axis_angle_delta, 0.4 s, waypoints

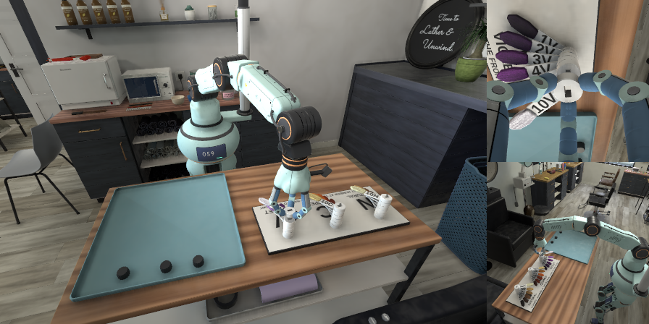R 667 167 114, 0 0 -100, 85 -52 0, 24, tips 0 -21 146, 18 10 146, -16 10 146. Base. Camera 1097 -42 567, -83 16 -53, 22 98 -3

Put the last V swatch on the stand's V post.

position: 0.0 0.0 -1.4; gripper: 0.9; thumb: 0.0 2.2 -1.2; index: -2.7 -1.6 -1.9; middle: 2.8 -1.6 -1.9
base: 0.0 0.0 0.0
